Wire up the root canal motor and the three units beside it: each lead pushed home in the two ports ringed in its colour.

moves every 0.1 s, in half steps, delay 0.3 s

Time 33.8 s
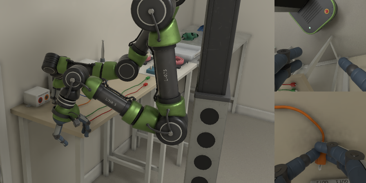C523 R412686647494600504455500411000t500491643i512500643m488515648e493628621 L451661524521594526419532451059t500539645i512463647m488463647e533635505

Rt500492500i500501500m500509500
Rt500490500
Rt500491499i500501500
Rt500486502m500510500
Rt500484503m500510500
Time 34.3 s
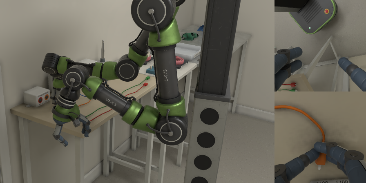C523 R412687647494600503455500411006t500486642i512500643m488519647e494628621 L451661524521594526419532451059t500539645i512463647m488463647e533635505

Rm500510499
Rt500492502m500510499
hold
Rm500504500
hold
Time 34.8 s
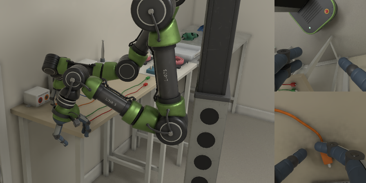C523 R412687647494600503455501411031t500468645i512500643m488534647e494628621 L451661524521594526419532451059t500539645i512463647m488463647e533635505

hold
R502488500
R502476500
R504468499
R504468499
R504476499498500500500
